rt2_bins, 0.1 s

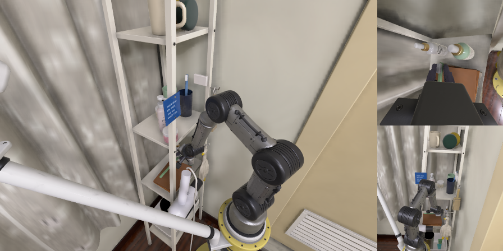R 404 165 85, 59 23 -77, -56 -57 -60, 17. Camera -221 234 778, 78 -15 -61, -20 -98 -1

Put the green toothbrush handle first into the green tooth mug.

0 128 130 134 133 127 124 209
